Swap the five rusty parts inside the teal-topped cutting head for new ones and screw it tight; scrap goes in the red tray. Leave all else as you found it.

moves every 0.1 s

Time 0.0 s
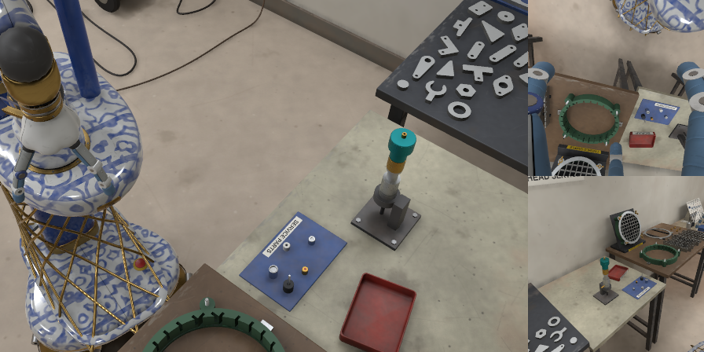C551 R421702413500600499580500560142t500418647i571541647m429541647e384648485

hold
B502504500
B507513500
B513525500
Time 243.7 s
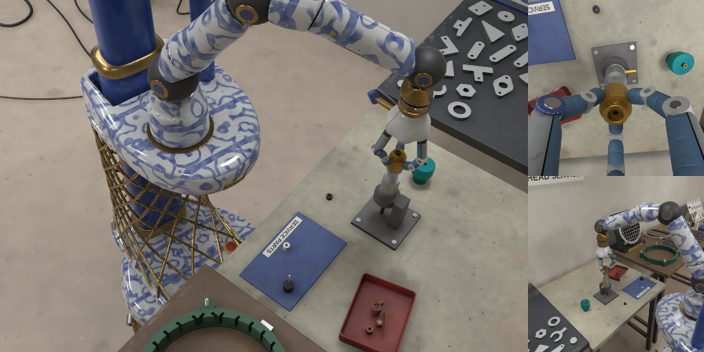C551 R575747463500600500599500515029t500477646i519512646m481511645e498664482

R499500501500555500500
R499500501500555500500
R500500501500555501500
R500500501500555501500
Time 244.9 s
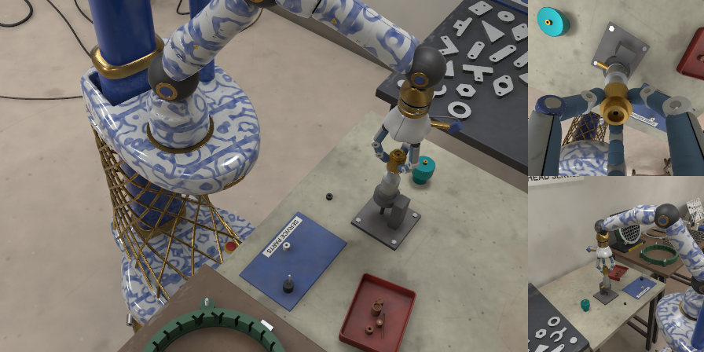C551 R574747463500600500429500430029t500477646i519512646m481511646e503663494

R500500500500551500500
R500500500500532501500
hold
Rt500516493i479488489m519489490
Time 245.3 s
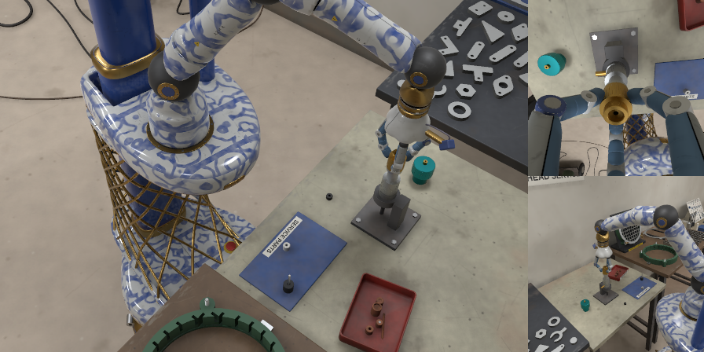C551 R574747463500600500404500472029t500477646i519512646m481511645e504664496

R500500500500500500500t500512495i483490492m516491493
hold
Rt500510496i487492494m512493494
Rt500503499i495497498m504497498
Rt500499500i500500499m500500499
R500501500500499500500t500499500i501501500m499500500
Rt500498500i501501500m499501500
R500500500500498500500t500498500i502501500m498501500
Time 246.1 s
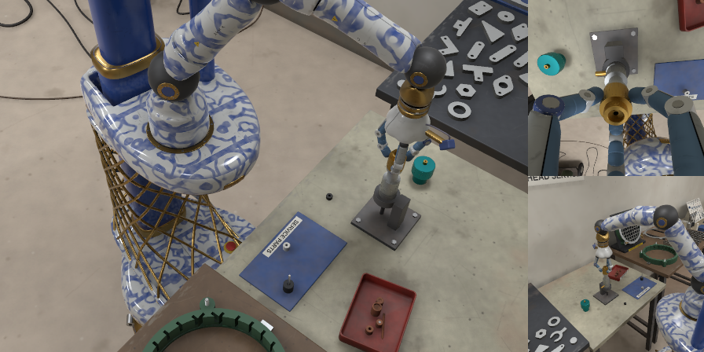C551 R574747463500600500404500471033t500475646i521513646m479512646e504664496

R500500500500493500500t500496500i504502500m496502500
R500500500500476499500i505502500m496502500
R500500500500458499500t500497500
R500499500500450500500
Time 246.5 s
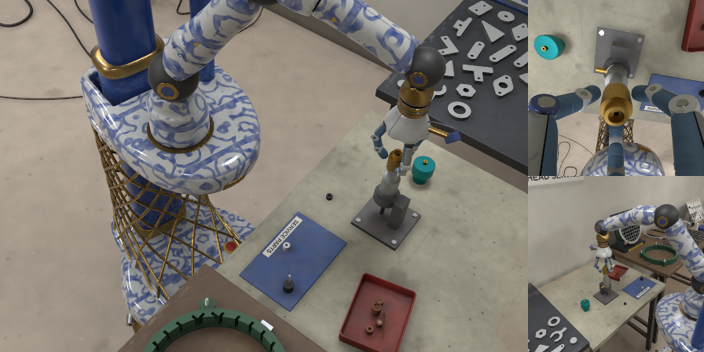C551 R574747463500600500420500440042t500471646i525515646m475514646e503663495

R500499500500449500500
R500500500501448499500
R499500500501448499500
R500499500500449500500
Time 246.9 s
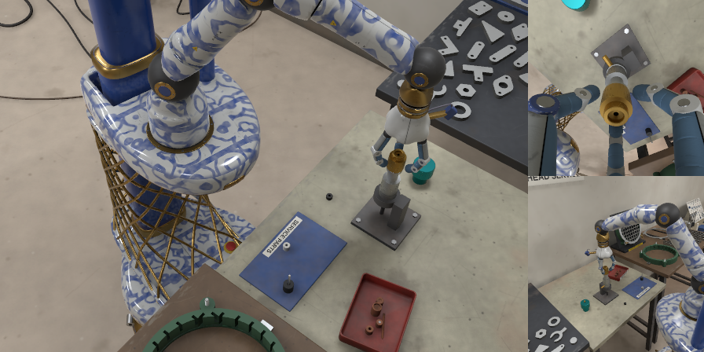C551 R574747463500600500486500401043t500470646i526515647m475514646e501663491

R500499500500449500500m499501500
R500500500501449500500
R500500500501449499500
R500500500500448499500
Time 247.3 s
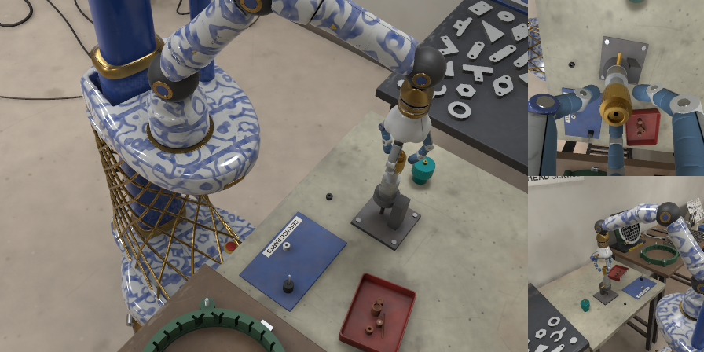C551 R575747463500600500559500420044t500470646i526515647m474515646e500663487

R500499500500448500500
R500499500500449500500
R500500500500449500500
R499500500501449499500
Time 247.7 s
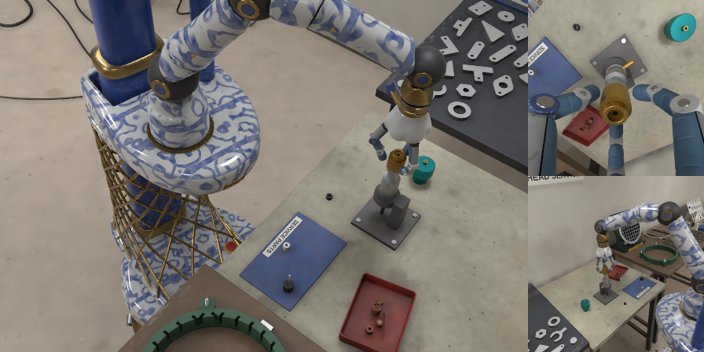C551 R575747463500600499599500485044t500470646i526515647m474515646e499663484

R500500500501449499500
R500500500500448500500
R500500500500448500500
R500499500500449499500
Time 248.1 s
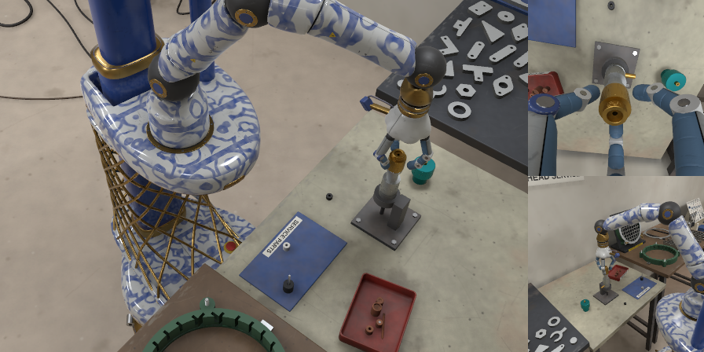C551 R575747463500600500580500559044t500470646i526515647m474515646e498664480

R500499500500449499500
R500500501500448500500
R500500500500452500500
R499500500500471500500
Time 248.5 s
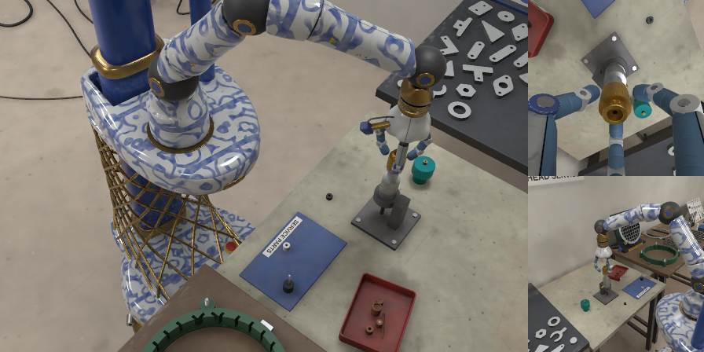C551 R575747463500600500517500599044t500470646i526515647m474515646e497665476

R499499500500490500500
hold
hold
Rt500502500i498499500m502499500
Rt500505500i496498500m503498500
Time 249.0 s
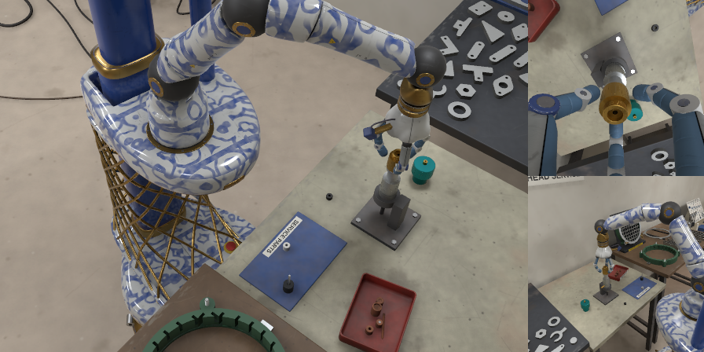C551 R574747463500600500508500600043t500471646i526515647m475515646e496665475

Rm503498500
R500500500t500505500i496497500m503498500
Rt500502500i496497500m503498500
Rt500499500i496497500m503498500
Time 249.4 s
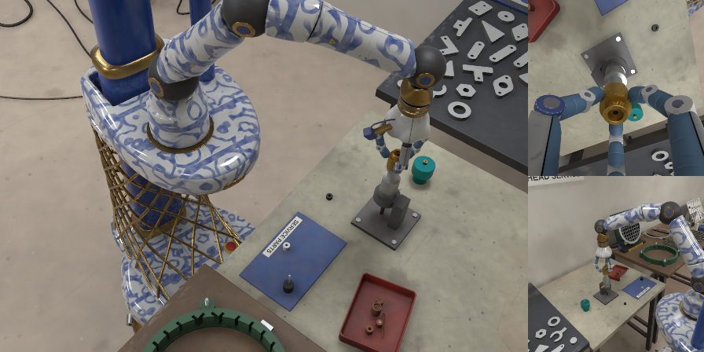C551 R574747463500600500509500600034t500475647i522512647m478513646e496665475

Rt500499500i496498500m503498500
Ri500501500m504498500
Rt500506498i493496497m506497498
Rt500517493i480489489m519490490
Rt500521491i474485485m523487486
Ri476486485
R500499500500503500500
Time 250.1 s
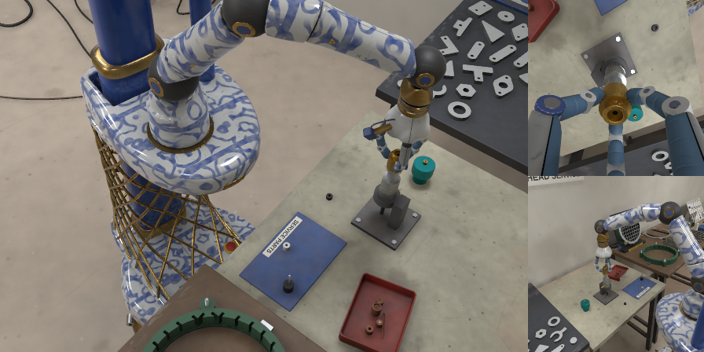C551 R574747463500600500509500600029t500477646i519511646m480511646e496665475

R500499500500522500500i477486486
R500500500500542500500
R500500500500551500500t500520491i475486485m523486486
R500500500500553500500t500522489i472484482m526484483
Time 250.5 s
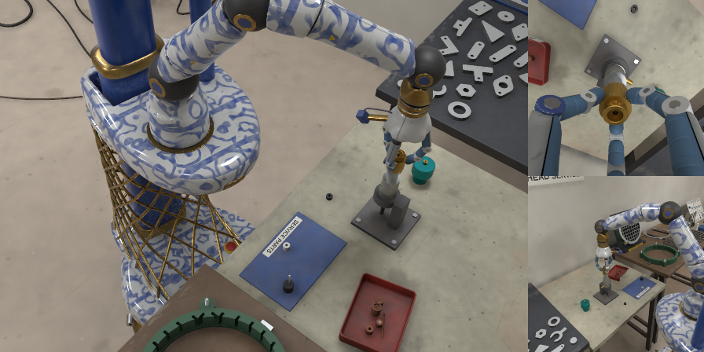C551 R575747463500600500565500576029t500477646i519511646m481512646e497664478

R500500500500553501500t500525487i469483479m529483480
R500500500500553501500t500526486i468482477m530482478
R500500500500553500500
R499500501500553500500m530482479
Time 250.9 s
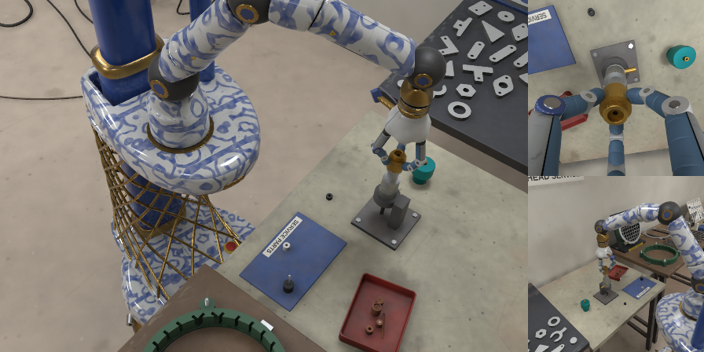C551 R575747463500600500600500505028t500477646i519511646m481512645e498664482

R499500501500553501500
R500500501500553501500
R499500501499553501500
R499500501499553501500
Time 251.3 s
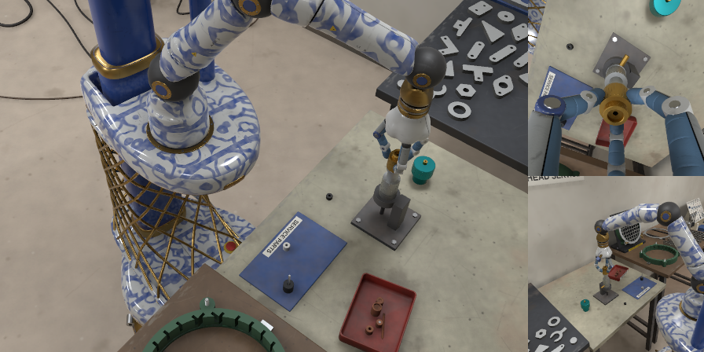C551 R575747463500600500573500432028t500478646i519511646m481512645e500663486

R500500501500552500500
R499500501500552500500
R499500501500553501500
R500500501500553501500
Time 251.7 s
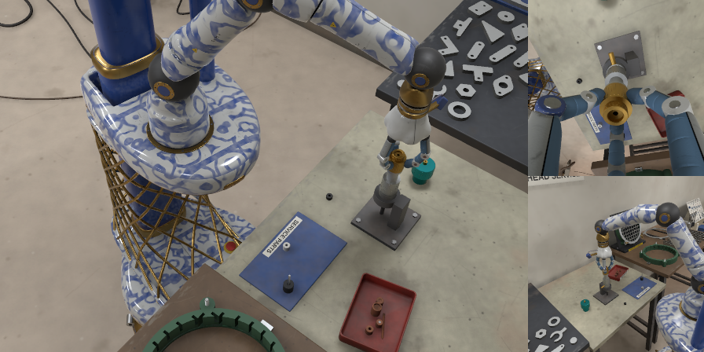C551 R575747463500600500502500400028t500478646i519511646m481512645e501663490

R500500501500553501500
R500500501500552501500
R500500501500548501500
R500500500499543500500
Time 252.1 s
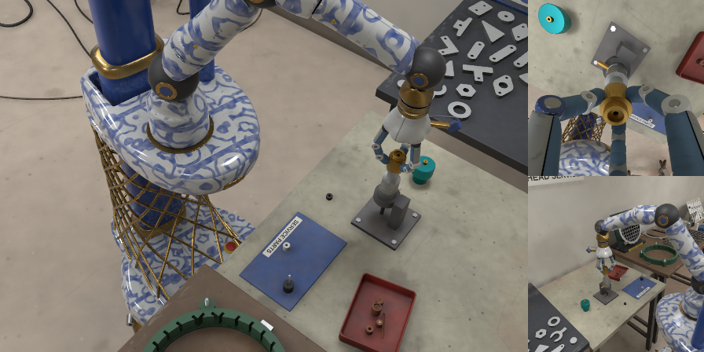C551 R574747463500600500433500425028t500478645i521508646m484515645e502663493

R500500500499534500500i466486478m527478479
R500500500500525500500t500525487i464488478m525475480
R500500500500514501500i463490477m523474480
R500500500500505501500
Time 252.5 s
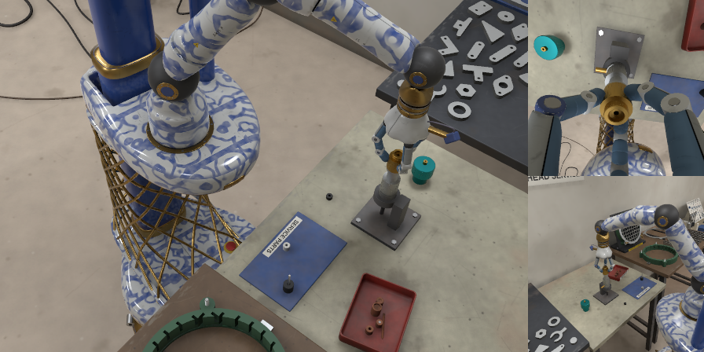C551 R574747463500600500414500448028t500478646i522506646m486516645e503663495

Ri462491477m522473480
hold
Rt500519491i470490483m520480485
Rt500507497i489497496m507492496
Rt500499500i501500500m500501500
Rt500499500m499501500
